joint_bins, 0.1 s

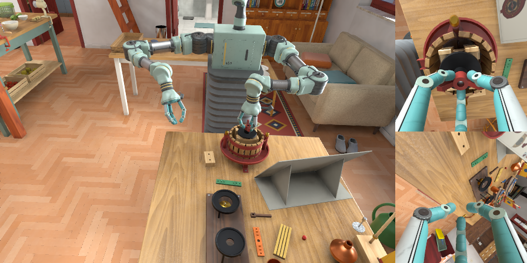R joints 79 77 -86 126 82 -57 41, 491 -300 259, 55 32 -77, 66 39 64, 24, tips 0 -20 146, 17 10 146, -17 10 147. L joints 82 23 -90 113 118 -112 -29, 422 60 199, 1 3 -100, 91 42 2, 28, tips 0 21 148, 18 -10 147, -20 -11 147. Torso joints 423. Base. Camera 1449 -179 940, -79 -2 -61, -4 100 3

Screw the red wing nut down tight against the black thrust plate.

128 128 128 128 128 128 128 43 128 128 128 128 128 128 128 128 128 125 128 132 128 129 124 101 23 128 126 128 128 128 128 128 128 128 128 128 128 128
